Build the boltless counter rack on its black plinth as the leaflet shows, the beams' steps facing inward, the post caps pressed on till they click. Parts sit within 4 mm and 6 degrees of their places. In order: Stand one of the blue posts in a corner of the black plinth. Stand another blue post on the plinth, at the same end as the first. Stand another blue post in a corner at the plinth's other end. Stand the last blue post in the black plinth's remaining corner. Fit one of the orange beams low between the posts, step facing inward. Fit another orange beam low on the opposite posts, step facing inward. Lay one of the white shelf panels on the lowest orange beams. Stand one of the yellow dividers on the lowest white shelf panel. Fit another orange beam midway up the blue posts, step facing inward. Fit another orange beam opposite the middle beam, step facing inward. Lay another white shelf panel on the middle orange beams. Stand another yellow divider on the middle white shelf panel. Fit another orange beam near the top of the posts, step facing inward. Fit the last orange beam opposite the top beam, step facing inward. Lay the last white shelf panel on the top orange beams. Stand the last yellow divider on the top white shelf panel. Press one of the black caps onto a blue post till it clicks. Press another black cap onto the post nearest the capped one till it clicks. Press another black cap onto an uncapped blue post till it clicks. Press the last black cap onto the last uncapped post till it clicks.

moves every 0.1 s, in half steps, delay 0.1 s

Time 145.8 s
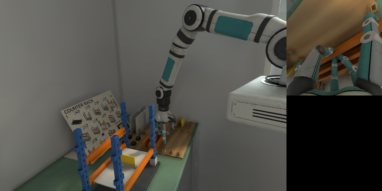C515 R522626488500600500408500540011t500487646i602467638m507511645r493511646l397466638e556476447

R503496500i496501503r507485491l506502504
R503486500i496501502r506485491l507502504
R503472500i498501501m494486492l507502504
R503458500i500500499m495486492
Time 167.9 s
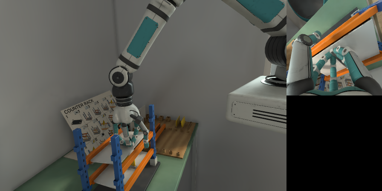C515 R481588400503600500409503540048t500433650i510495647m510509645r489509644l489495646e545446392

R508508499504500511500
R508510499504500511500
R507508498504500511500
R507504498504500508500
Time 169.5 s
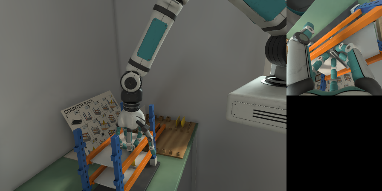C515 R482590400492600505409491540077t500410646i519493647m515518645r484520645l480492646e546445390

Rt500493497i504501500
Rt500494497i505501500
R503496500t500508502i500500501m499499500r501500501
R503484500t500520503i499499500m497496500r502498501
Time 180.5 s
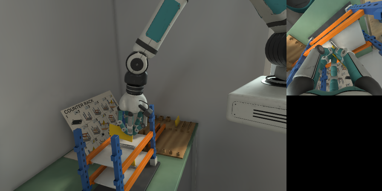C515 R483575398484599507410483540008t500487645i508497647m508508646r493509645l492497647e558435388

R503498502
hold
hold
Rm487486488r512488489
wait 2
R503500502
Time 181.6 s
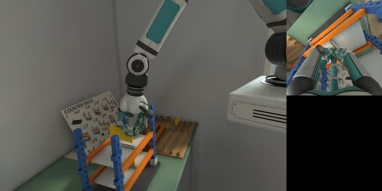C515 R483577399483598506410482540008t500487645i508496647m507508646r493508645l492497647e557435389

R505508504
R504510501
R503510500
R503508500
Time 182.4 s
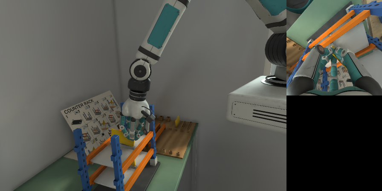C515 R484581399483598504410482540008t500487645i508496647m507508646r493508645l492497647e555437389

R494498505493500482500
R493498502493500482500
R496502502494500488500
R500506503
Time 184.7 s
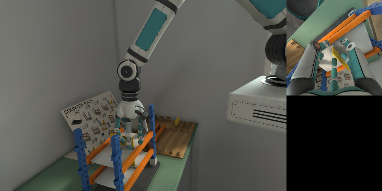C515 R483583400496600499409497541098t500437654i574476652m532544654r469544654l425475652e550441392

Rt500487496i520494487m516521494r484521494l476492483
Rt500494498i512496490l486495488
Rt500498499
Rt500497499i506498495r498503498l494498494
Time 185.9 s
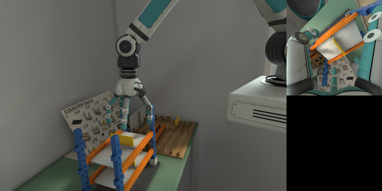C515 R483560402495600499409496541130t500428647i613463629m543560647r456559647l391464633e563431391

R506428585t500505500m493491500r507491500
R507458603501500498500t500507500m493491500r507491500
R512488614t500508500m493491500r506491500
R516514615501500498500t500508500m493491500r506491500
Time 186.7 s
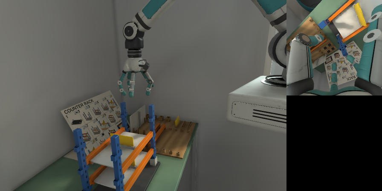C515 R488550444497600498409498541085t500444647i613463629m528539647r472539647l391464633e566433406

R536576582503500500500t500511500m493490500r507490500
R536582575t500511500m493490500r507490500
R537586568503500500500t500511500m493490500r507490500
R537590563t500511500m493490499r507490499
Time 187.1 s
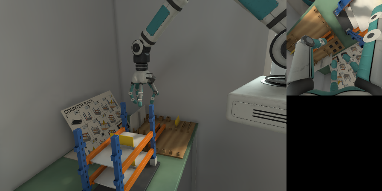C515 R495568463498600499409499540059t500456647i613463629m520527647r480527647l391464633e561441418

R540592560t500511500m496495499r504495499
R539592557501500498500t500511500m497496499r503496499
R539592555t500511500
R536590552t500502499m498497499r502497499
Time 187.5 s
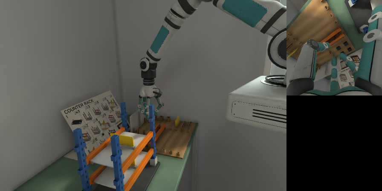C515 R503589477499600499408500540036t500470647i613463629m514519647r486519647l391464633e557453430

R534588551t500501500m500499500r501500500
R532584547503500500500t500503500
R527576538t500504499m499499499r501499499
R519560524t500501500m500501501r500500501
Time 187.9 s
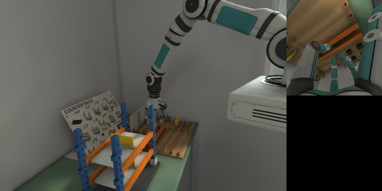C515 R510609488500600500408500540030t500474647i613463629m513517646r487518646l391464633e555467441

R510540513t500501500m500501500r499501500
R505518504t500504499i499500501m498498499r501498499l497499497
R503502500t500501500i500500499m501500500r499500500l496499496
Rt500501500m500499500r500499500
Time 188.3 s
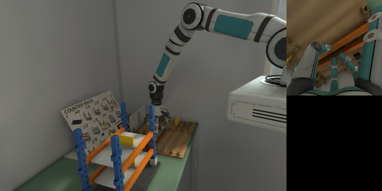C515 R513619492500600500408500540028t500478646i613463629m512517646r487518646l391464633e554475445

Rt500499501m501501501r499501501l498499498
Ri503499497
hold
R501498498i504499496l496499496
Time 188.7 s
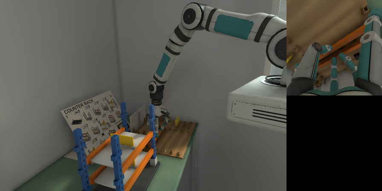C515 R513619492500600500408500540028t500478647i610464631m513517647r487518646l392464633e554475445

hold
Ri503499497
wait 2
R500520500500498500500
R501540498
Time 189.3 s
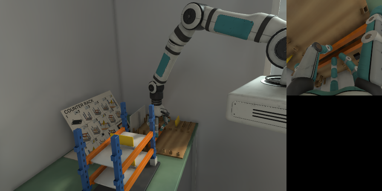C515 R512619492500600500408500540028t500478647i611464630m513517647r487518646l391465633e554475445

R502536497
R504518498
hold
R504504498m500502501
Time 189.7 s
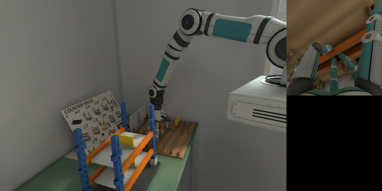C515 R513625491500600500408500539026t500478647i612464630m513516646r487516646l391465633e553480446

Rm500503501r500503501
hold
Rt500502500i501500499m499501501r501501501
Rt500505500m497497501r503498501
Rt500505500
Rt500505500m497496500r503497500
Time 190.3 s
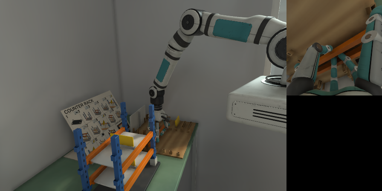C515 R513626491500600501408499539023t500480647i611464631m512515647r488515646l391465633e553480446

Rt500505500m496495500r503497500
Rt500505500r503496500
R503498500t500500499m499499499r503496500
Rt500505497m497495497r502497498
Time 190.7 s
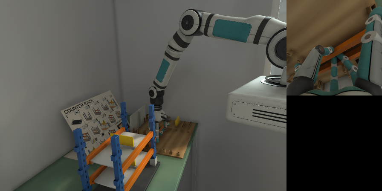C515 R513626491500600500408500539014t500485648i610464631m508512648r491512647l391465633e553480446

Rt500512493i499500500m493490493r505492494l498500499
Rt500519488i497501503m491486490r508488490l502501501
Rt500520487i494502505m490485489r509487490l505501504
Rt500519488i495502504m492485490l506502505
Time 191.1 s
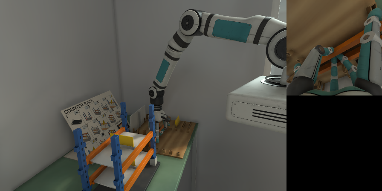C515 R513626491500600500408500539011t500486646i608465634m507511646r493511646l391465633e553480446

Ri495502504r507487491l506502505
Ri495501504l506502505
Ri495501503l504501503
R503496500i498501502
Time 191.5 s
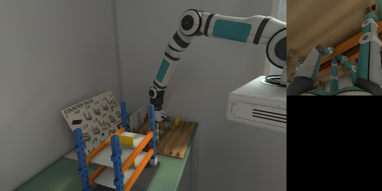C515 R513626491500600500408500539010t500486646i602467638m507511646r493511646l398467639e553480446

R503486500
R503472500
R502458501
R502444501499496502500m493484490r506487491
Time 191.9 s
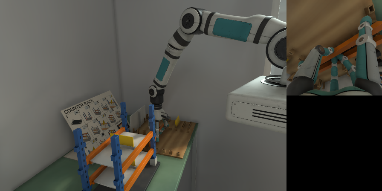C515 R513623491500600500408500539010t500486646i598469642m507511646r493511645l400467640e553478446

R500420497499470502500
R496396489500440500500
R490386477501426498500
R483388467500424500500
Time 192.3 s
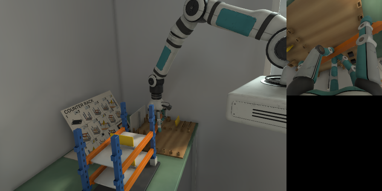C515 R512606490499600500401499517010t500486646i598469641m506510646r493510645l400467640e556465441

R477394458500424500500m494484491r505486492
R472398451500422500500
R468404443498424499500
R464408438498426499500i501499499m496484490
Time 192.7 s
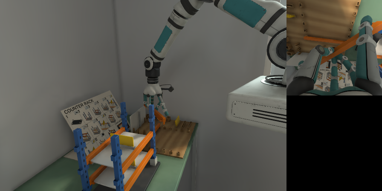C515 R507583481499600501409499459010t500486646i598469641m506510646r493510645l400467640e560449430

R462410434500426500500
R462414431500426500500
R458420426498424499500
R456428422498420499500
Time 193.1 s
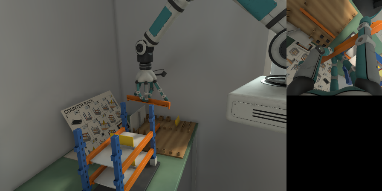C515 R497561465500600501452500412009t500486646i596469642m506510646r493510645l400467640e564437415

R453438417500418500500m497484491r503486492
R451446413499418502500
R449460409497418500500
R447474405500418500500
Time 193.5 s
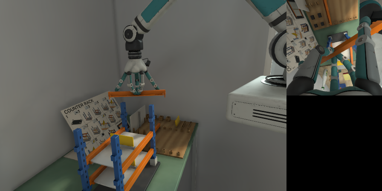C515 R487549448500600500506500400009t500486646i596469643m506510646r493510645l400467640e564434407

R446494402500420500500
R445510403497422500500
R447524407497428500500m498483491
R451534415499436502500
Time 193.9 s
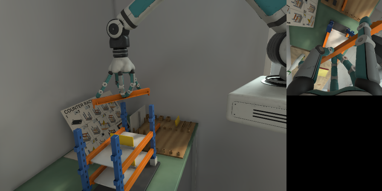C515 R474548427500600500563500422009t500486646i596469643m506510646r493510645l400467640e559436399

R460546427499446502500
R471556443499456502500t500520488r502486492
R484556465499474502500
R495550484499490502500
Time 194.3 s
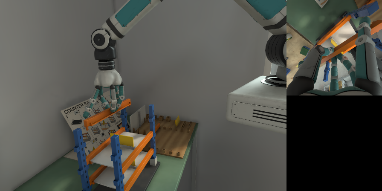C515 R464558410501600500590499456009t500486646i596469643m507510646r493510645l400467640e549442394

R501528496500496503500
hold
Rt500521486m499484491r501486493
hold
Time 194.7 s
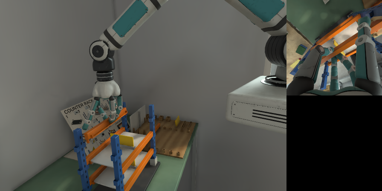C515 R462566408500600500592500461009t500485647i596469643m507509646r493509645l400467640e546445394

hold
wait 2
R504496501m500484492r500486493
hold
R504498501
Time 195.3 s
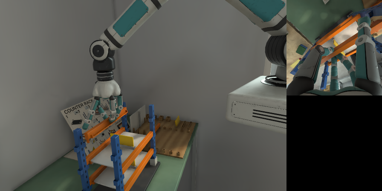C515 R463565408500600500592500461009t500485647i596469643m507509646r493509645l400467640e546445394

hold
hold
R500496503502502501500r499486493
R498496503505502506500
R495496504507502510500
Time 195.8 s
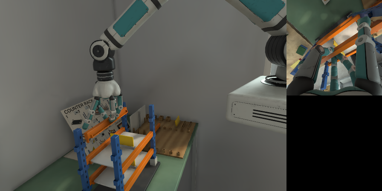C515 R462565409499600501592501460009t500485647i596469643m507509646r493509645l400467640e546445394

R494496505505502506500
R494496505m501484493r498486494
R494498505
R492498504
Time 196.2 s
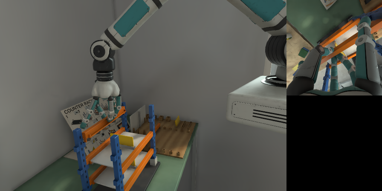C515 R460565410495600504591506459010t500485647i596469642m507509646r493509645l400467640e546445393

R492498504
R495498504
R498502503
R500508503
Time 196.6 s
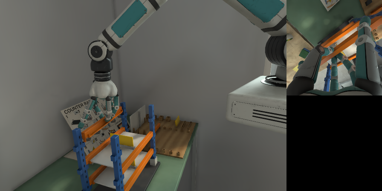C515 R458565410495600504591506459010t500485647i596469642m508509646r493510645l400467640e545446394

R502510501
R502508501t500522485m501485492r496486494
R503506500
R503508500
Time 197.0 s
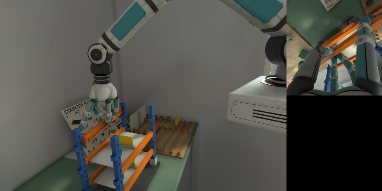C515 R458568411495600504591506459010t500485647i596469642m508509646r493510645l400467640e544447394

R503508500
R504508501
hold
hold
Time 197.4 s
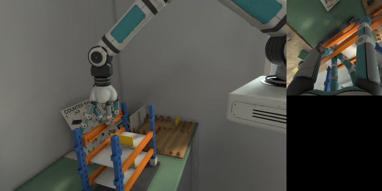C515 R458570411495600504591506459010t500485646i596469642m508509646r493510645l400467640e543448394

hold
Rm501485494r495485495
Rt500520487i503499498m498489494r499489495
Rt500509495i501500499m500494498r500495498
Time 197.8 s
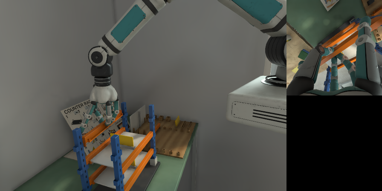C515 R458570411495600504591506459010t500486646i597469642m508509646r493510645l400467640e543448394

Rt500499500i499500500m500500499r500500499
R503498500i499500500m501500500r499500500
Ri502499499m501500500r499500500
Rt500500499m501501500r499500500
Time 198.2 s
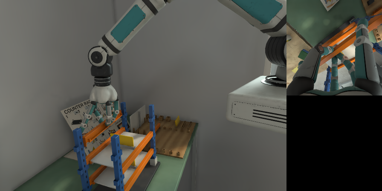C515 R458570411495600504591506459013t500483647i592470645m508510646r493511645l400467640e543448394

Rt500499499i506498497m502502499r498501500l499500499
Rt500495499i507498496m505506499r495505500l497499498
Rt500494500i510497493m505507500r493507501l495498496
Rt500496500i511497491m503506501l489497491
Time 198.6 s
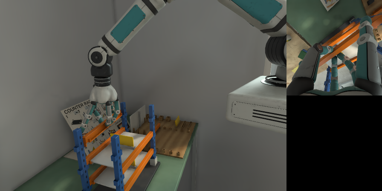C515 R458570411495600504591506459023t500479646i600467640m512515645r489515645l399467639e543448394

Ri507498494r498503501
R504490501l493498494
R504480501i504498496
R503470500i511496491
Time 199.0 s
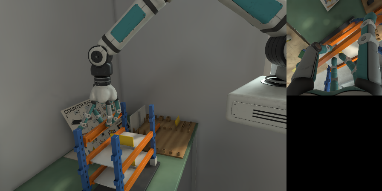C515 R458569411495600504591506459028t500478646i603467638m513518646r487518646l395466636e543448394

R503460500
R515448524499520502500
R534440558497548500500i504499496
R549444587496570502500
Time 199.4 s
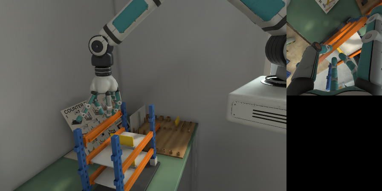C515 R460560414495600504586506449028t500478646i612463630m513518646r487518646l395466636e547444395

R557456601496582502500
R558472602494586501500
R556488598494588501500
R556506595497590500500i503499498
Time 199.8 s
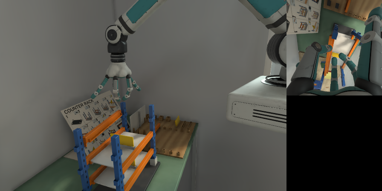C515 R472552436496600502539504408028t500478646i610464632m513518646r487518646l394466636e556438402

R551520591497590500500
R549538587497588500500i503499497
R547550583497588500500
R548562579498590499500
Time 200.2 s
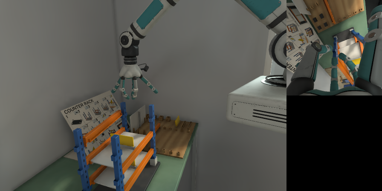C515 R484560459497600502463501407028t500478646i612463629m513518646r487518646l394466636e558441414

R545570577498590499500
R543580573497588500500
R541586571497588500500
R542590567498588499500
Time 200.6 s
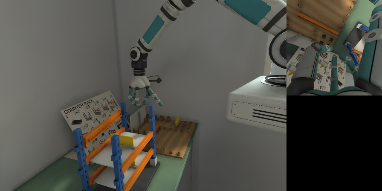C515 R492575473499600501417499445028t500478646i613463629m513518646r487518646l394466636e556447422

R539592565500584500500
R535594559500578500500
R533592553500572500500
R528590546501562498500
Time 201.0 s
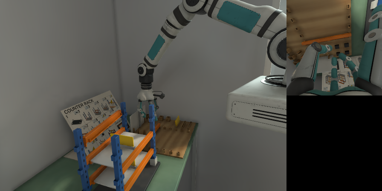C515 R500596487500600500400500504028t500478646i613463629m513518646r487518646l394466636e554461435

R524590541501552498500
R520580527500536500500
R512566514500520500500
R505540504502508501500
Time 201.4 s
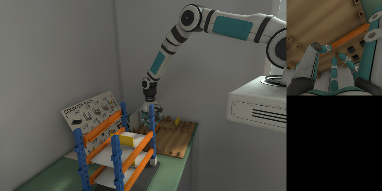C515 R504615495501600499408501538028t500478646i613463629m513518646r487518646l394466636e552476444

R503514500502502501500
hold
hold
hold
hold
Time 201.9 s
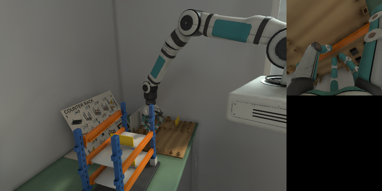C515 R504619495500600500408500540028t500478646i613463629m513518646r487518646l394466636e551481445

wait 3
R501472496t500502500m499499500r501499500l493497493
R497442490t500502499i499500501m499498499l493498494
R488416476t500508496i496501504m496494497r504494497l496499496
R480402460t500499500i500501500m501500500r499500500l495499495
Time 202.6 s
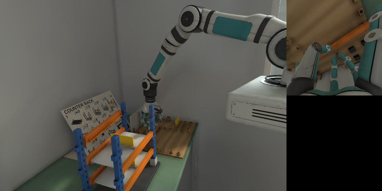C515 R503611494500600500408500540026t500479646i613463629m512517646r488517646l391465633e552472442

R473394450500498500500t500505498i499500501m497496498r503496498l498499498
R469396441t500509496i497501502m495493496r505493496l505501504
R467398437498498499500t500516492i495501504m491489493r508489493l506502505
R467400435498496499500t500494504i503499497m503504503r497503503l498499498
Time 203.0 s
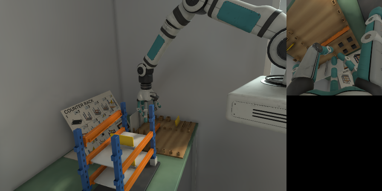C515 R497588482500600500408500539011t500488642i609465633m508511643r492511643l391464632e554455430

R463404432t500489506r495507505
R461408428
R459414421498498499500
R456420419499496502500
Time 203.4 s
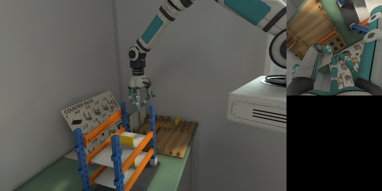C515 R489570468500600500407500538022t500481646i612464630m511515646r489515646l388463630e556446421

R452430414499496502500m500501500
R450442407
R446460399498498499500
R444480395500496500500
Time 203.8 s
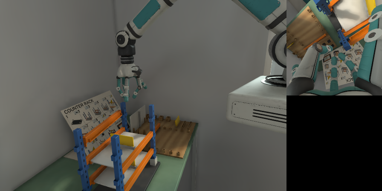C515 R478554449500600500407500536025t500480647i612463629m512516647r488516647l387463629e557440409

R444502395
R446516399499498502500
R450528404497498500500
R454534415499498502500
